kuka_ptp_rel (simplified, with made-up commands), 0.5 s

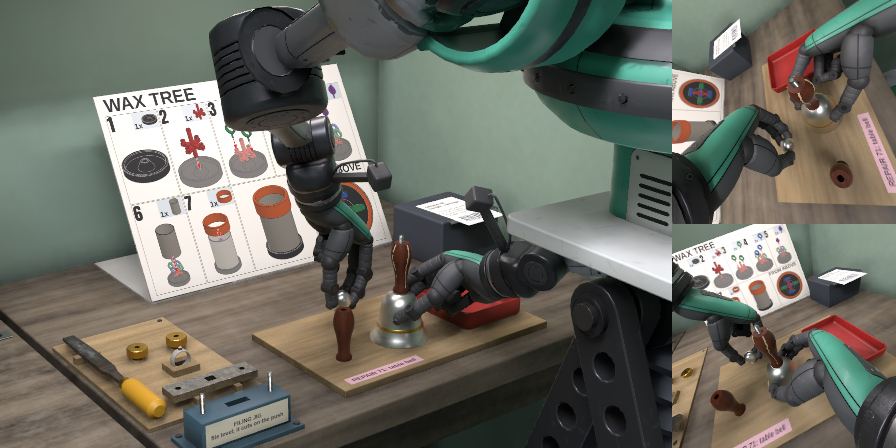R joints -13 -2 -15 90 -19 -17 80, 452 -43 51, 46 65 -61, 82 -57 1, 42, tips 16 19 124, 25 74 125, 8 77 125, -10 43 56, -22 42 51. L joints 63 10 -94 48 88 -46 -33, 514 13 54, -9 23 -97, -37 90 25, 15, tips 16 -32 124, 24 -64 125, 6 -60 124, -10 -43 56, -22 -42 51. Torso joints 462. Base. Camera -596 724 602, 80 -51 -32, -54 -84 0

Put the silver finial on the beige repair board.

R: GRIP(26.9)
L: PTP_REL {A1 -2.44, A2 -3.84, A3 1.76, A4 -7.69, A5 1.53, A6 0.52, A7 -6.37}
L: GRIP(17.2)
L: SET_thumb({thumb_x -1.2, thumb_y 14.0, thumb_z 3.9})
L: SET_index({index_x 1.9, index_y -10.8, index_z 3.0})
L: SET_middle({middle_x -0.1, middle_y -4.6, middle_z 2.1})
